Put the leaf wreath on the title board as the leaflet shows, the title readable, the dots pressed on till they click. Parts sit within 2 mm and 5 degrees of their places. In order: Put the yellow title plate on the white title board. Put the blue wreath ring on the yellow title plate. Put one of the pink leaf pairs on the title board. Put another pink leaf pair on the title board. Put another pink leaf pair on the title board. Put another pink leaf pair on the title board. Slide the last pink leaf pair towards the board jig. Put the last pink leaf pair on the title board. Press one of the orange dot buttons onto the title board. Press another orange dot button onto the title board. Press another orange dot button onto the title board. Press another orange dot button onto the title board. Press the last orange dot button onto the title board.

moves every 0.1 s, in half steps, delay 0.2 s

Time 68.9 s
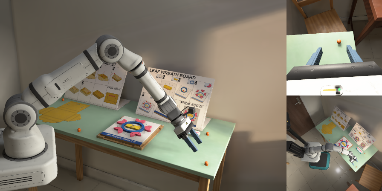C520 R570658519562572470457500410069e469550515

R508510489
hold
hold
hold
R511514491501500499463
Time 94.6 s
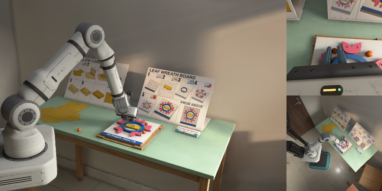C520 R490666607521571567595500470016e447540539

R499506501
R499498501
hold
hold
R499498501500500500510
R499498501500500500508
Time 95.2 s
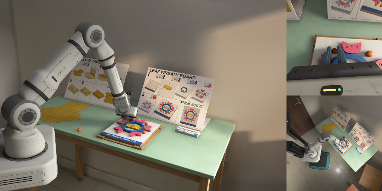C520 R490666607521572566595500470016e446540539

hold
R500498500
R501496499
R499478499
R489460500500496500500
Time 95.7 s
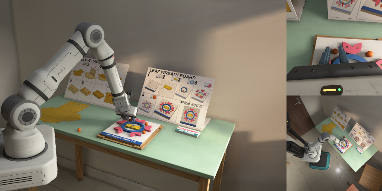C520 R490665607521572566595500470024e446540539

R458454503500488500500
R424464503500478500500
R398476506500470500500
R387488506500468500500
R383496508500468500500
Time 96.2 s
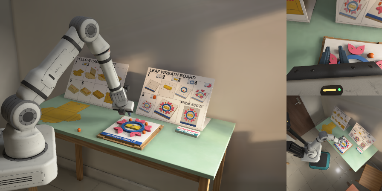C520 R482658607515572568598500478024e440533536

R380500508500466500500
R381500506500466500500
R381500506500466503500
R383500508500466503500
R383500508500466500500
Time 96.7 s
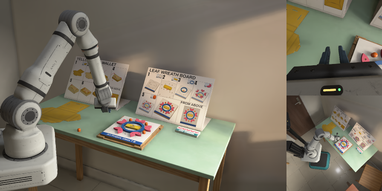C520 R453656609496572569600499506024e430528538

R383500508500468500500
R383500508500468500500
R383500508500466503500
R383500508501466501500
R383500508500468500500
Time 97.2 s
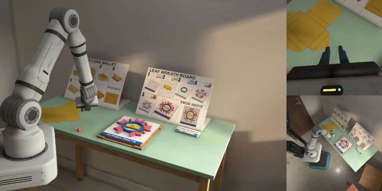C520 R420656612475572564593499537024e417527544

R383500505500468500500
R384500506499468501500
R386500508500466503500
R384500509501468501500
R384500506500468500500
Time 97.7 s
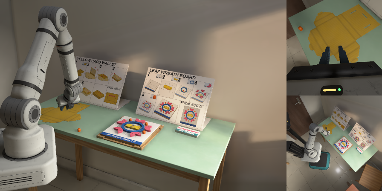C520 R392656614459572556580499560024e407527547

R384500506500468500500
R388502508500468500500
R398510506500470503500
R411516505500474503500
R434522505500480500500
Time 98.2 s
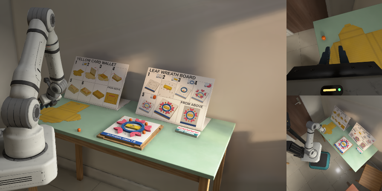C520 R360656616444572540558499582024e390530553

R453524505500486500500
R477516503500492500500
R493506501
hold
hold
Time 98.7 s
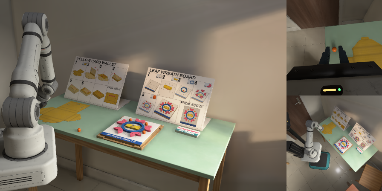C520 R347661617439572532546500589024e385534558

R487516504501500501508
R476532510
R479538507
R492530503
R500524500
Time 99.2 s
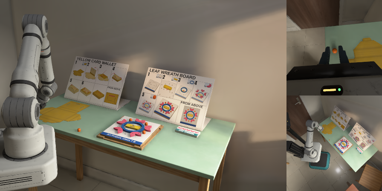C520 R344664618438572532546500589024e384537561

R501520501
R500512500
hold
hold
R500500500
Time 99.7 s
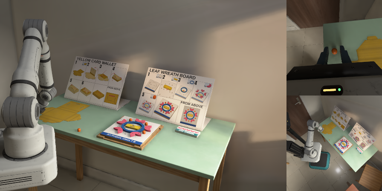C520 R343671618438572532546500589032e382541564

R500500500499500501477
hold
hold
hold
hold
hold
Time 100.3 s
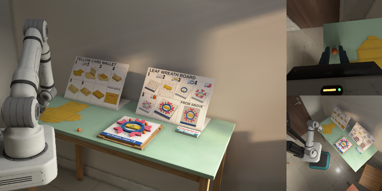C520 R343671618438571532546500589017e383542565

R500496500
R501478499
R507458499
R528442494501504499500
R554440488500508500500
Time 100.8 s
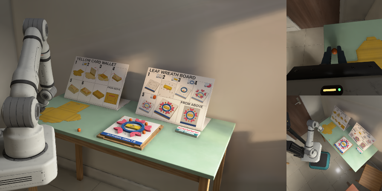C520 R344666618438571532546500589016e383539562

R580450481500510500500
R597468478500510500500
R604484477500510500500
R607494477499510499500
R609500475499510499500
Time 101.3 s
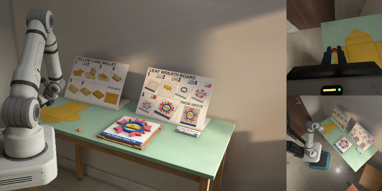C520 R364656613441571537553500585016e395529552

R609502475500512500500
R607500477500512500500
R607500477499510499500
R609500478499510499500
R609500478500510500500
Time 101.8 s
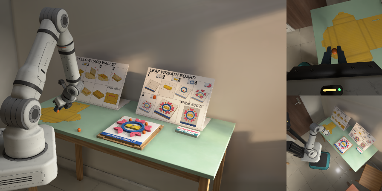C520 R389656608444571542560500580016e408528548

R610502477500510500500
R609500475500510500500
R607500477499512499500
R609500478499512499500
R607502477499510499500
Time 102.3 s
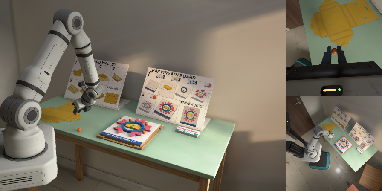C520 R420656601449572547568500573016e427529541

R610500477500510500500
R610500477501512499500
R607500477501512499500
R607504477499510499500
R606506478500510500500
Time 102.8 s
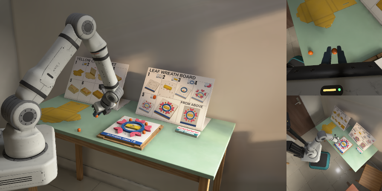C520 R448656594454572552575500566016e441532533

R593512480500510500500
R575518484500508500500
R554520488499506499500
R535518493
R518512496
